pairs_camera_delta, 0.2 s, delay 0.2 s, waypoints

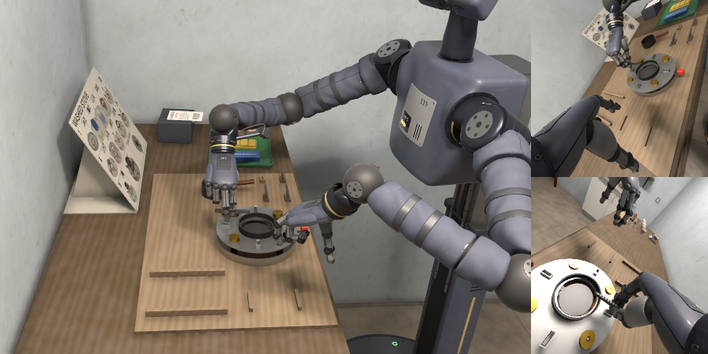R -90 80 1434, -5 90 43, 6 44 -90, 0, tips 15 39 124, 23 53 126, 7 53 125, -10 43 56, -22 42 51. L 83 145 1217, -6 87 48, 85 30 -43, 96, tips 15 9 124, 23 -102 126, 6 -104 125, -10 -40 66, -22 -39 59. Base. Camera 1732, 5 -87 -48

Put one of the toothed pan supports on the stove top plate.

R: position x=-1 y=+0 z=+1 rotation rx=+0.1 ry=+0.8 rz=+0.8 thumb thumb_x=+2 thumb_y=+16 thumb_z=-7 index index_x=-2 index_y=-10 index_z=-4 middle middle_x=-2 middle_y=-8 middle_z=-4 ring ring_x=+0 ring_y=+0 ring_z=+0 little little_x=+1 little_y=-1 little_z=+1 | L: position x=+2 y=+1 z=-4 rotation rx=+0.0 ry=+0.7 rz=-0.3 grip=-1 thumb thumb_x=+0 thumb_y=+0 thumb_z=+0 index index_x=+1 index_y=-1 index_z=+0 middle middle_x=+0 middle_y=+0 middle_z=+0 ring ring_x=+0 ring_y=+0 ring_z=+0 little little_x=+0 little_y=-1 little_z=+0 | base forward=+0 left=+0 turn_left=+0.0
